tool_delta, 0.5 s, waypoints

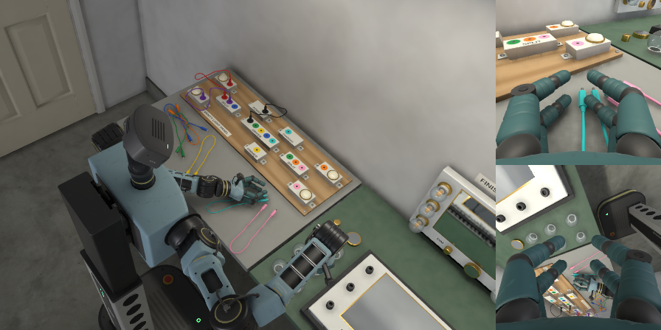R 263 1197 579, -4 99 13, -96 0 -27, 31, tips 19 -24 131, 19 24 131, -19 24 131, -19 -24 131. L 157 1466 1021, 95 26 15, 16 0 -99, 19, tips 19 18 131, 19 -17 131, -19 -17 131, -19 16 130. Base. Camera 1500, 6 79 61, 100 -7 0

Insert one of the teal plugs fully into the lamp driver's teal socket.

R500500500500500500501t500500500i500501500m500500500r500500500 L495502501500500500499t500500501i500500500m500500500r500502500 B500500500
